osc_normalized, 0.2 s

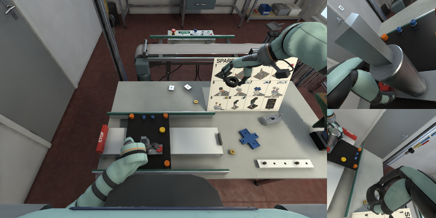R 459 -253 341, 0 0 -100, 50 87 0, 38, tips 13 13 104, 18 63 105, 3 64 105. L 291 127 89, 0 -7 -100, -78 -63 5, 37, tips 13 -15 104, 20 -64 106, 5 -64 105. Base. Head 0 54. Camera 74 -3 718, 57 0 -82, 0 -100 0

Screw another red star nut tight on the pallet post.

[0.000, 0.005, 0.002, 0.000, 0.000, 0.000, 0.42, 0.000, 0.000, 0.000, 0.000, 0.000, 0.000, 0.000, 0.000, 0.000, 0.002, 0.004, -0.001, -0.002, 0.002, 0.007, 0.11, 0.001, -0.007, 0.000, 0.000, 0.008, -0.003, 0.000, 0.009, 0.000, 0.000, 0.000, 0.000, 0.000, 0.000]
